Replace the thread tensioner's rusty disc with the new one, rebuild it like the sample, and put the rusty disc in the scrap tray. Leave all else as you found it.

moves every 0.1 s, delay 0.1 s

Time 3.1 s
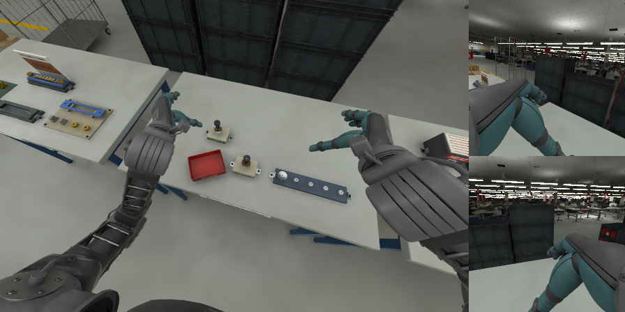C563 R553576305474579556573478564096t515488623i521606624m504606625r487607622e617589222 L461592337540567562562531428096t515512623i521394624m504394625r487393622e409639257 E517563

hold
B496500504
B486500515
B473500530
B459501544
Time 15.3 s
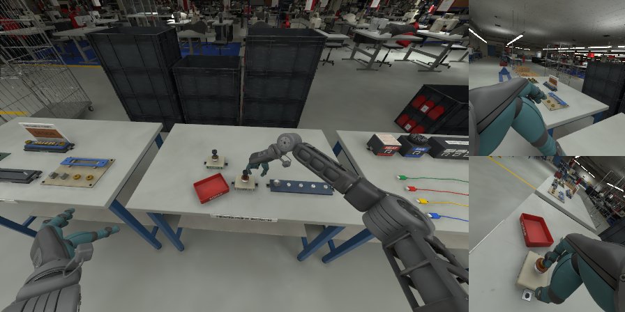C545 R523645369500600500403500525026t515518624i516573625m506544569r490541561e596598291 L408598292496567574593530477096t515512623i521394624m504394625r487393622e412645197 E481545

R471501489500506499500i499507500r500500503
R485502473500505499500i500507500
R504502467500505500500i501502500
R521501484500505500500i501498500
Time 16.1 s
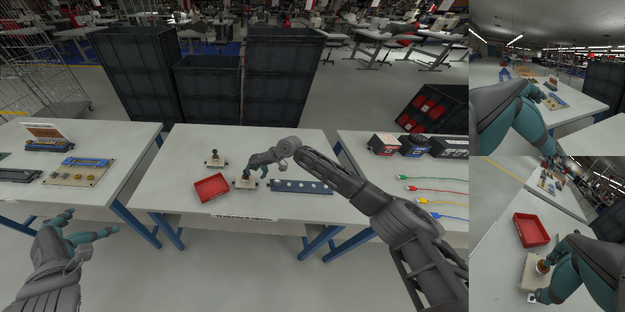C545 R522645366500600499408500539026t515517624i517572625m506544574r490540566e600599289 L408598292496567574592531477096t515512623i521394624m504394625r487393622e412645197 E481545

R470501494500506500500i498507501e490499505
R479502475500505500500i499507501
R498502467500505499500
R518502480500505499500
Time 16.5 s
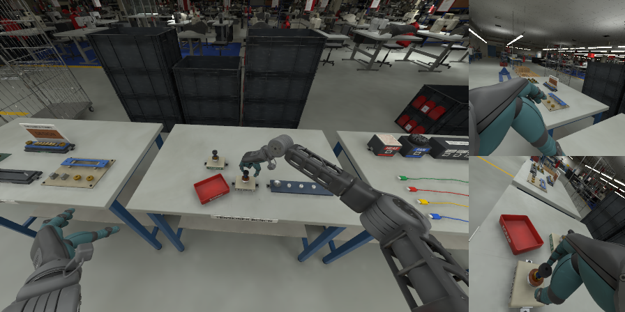C545 R514644367499600500412500547031t515517624i513581626m506544574r490540566e597599290 L408597292496567574592531477096t515512623i521394624m504394625r487393622e412645196 E481545

R527501501500505500500i501495499
R517499520500506500500i500495499
R504499531500507499500i498497499
R483499520500506500500i497505500
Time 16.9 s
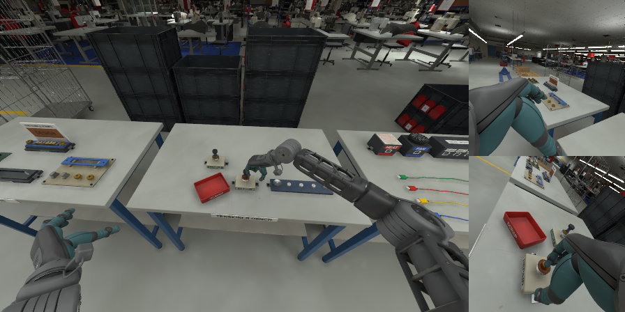C545 R521645364500600500415500553026t515517624i517571625m506544574r490540566e604598287 L408598292496567574592531477096t515512623i521394624m504394625r487393622e412645197 E481545

R470501499500505500500i498507501
R478502478500506500500
R492502467500505500500i501501500e517499492
R514502478500505499500i502496500e524495489
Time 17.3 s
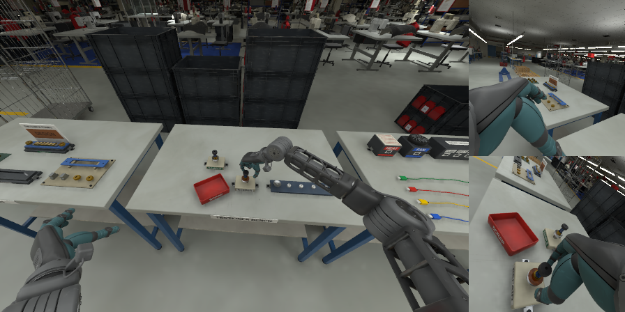C545 R513644366500600500420500561031t515517624i513582625m506544574r490540566e598599289 L408597292496567574592531477096t515512623i521394624m504394625r487393622e412645196 E481545

R527501496500505499500i502494500
R521500517500506500500i500495500
R508499530500506500500i498497500
R486500522500506500500
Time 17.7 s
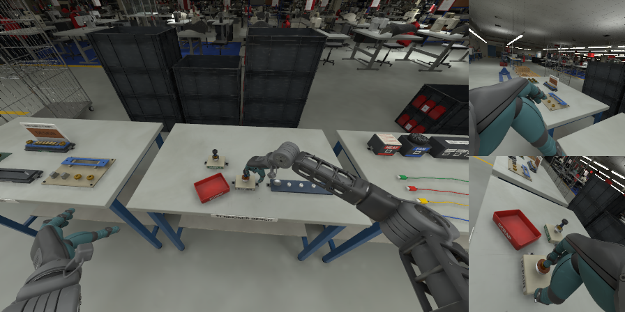C545 R520645363500600500425500566026t515517624i517571625m506544574r490540566e605598287 L408598292496567574592530477096t515512623i521394624m504394625r487393622e412645197 E481545

R470500503500506500500i498506500
R475501482500506500500
R487501468500505500500i501502500
R510502475500505499500i502495500
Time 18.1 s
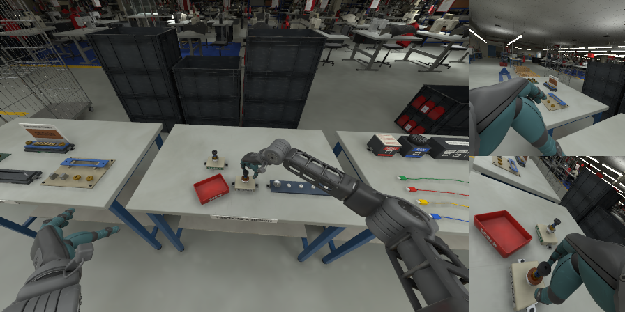C545 R513644366500600500431500572031t515517624i513582625m506544574r490540566e599599289 L408598292496567574592531477096t515512623i521394624m504394625r487393622e412645196 E481545

R526501491500505499500i502493500
R524500513500505500500i500494500
R512500528500506500500
R489500523500506500500e480499512
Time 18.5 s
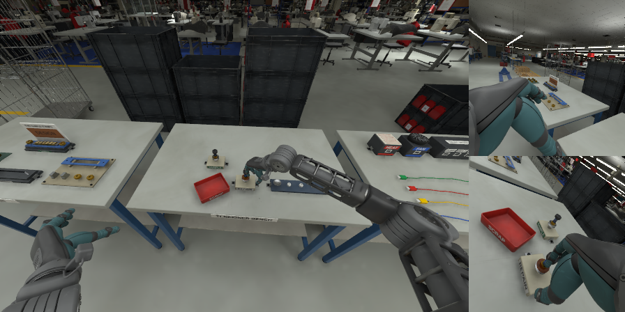C545 R519644361500600500436500577026t515517624i517572625m506544574r490540566e606598286 L408598292496567574592530477096t515512623i521394624m504394625r487393622e412645197 E481545

R471500508500506500500i499505500
R472500487500506500500i500504500
R481501470500505500500i501502500
R504502472500505500500i502495500
